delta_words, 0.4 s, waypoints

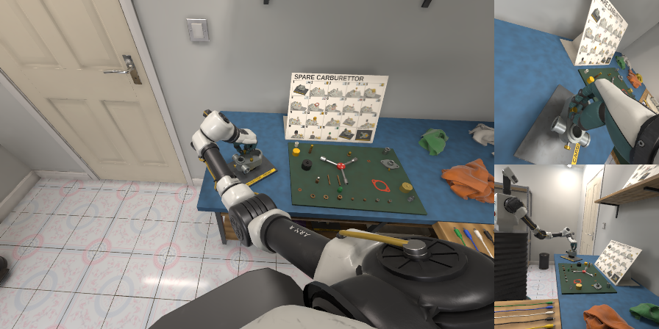R -8 588 573, 3 100 3, 81 -5 58, 5, tips 15 35 124, 24 55 125, 6 55 125, -10 42 56, -22 41 51. Base. Head -26 49. Camera 694, 0 76 65, 100 0 0

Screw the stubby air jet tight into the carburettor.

R left 1 cw 24 close 5t500501499i500499499m500500500r500500500l500500500 B500500500 E501500
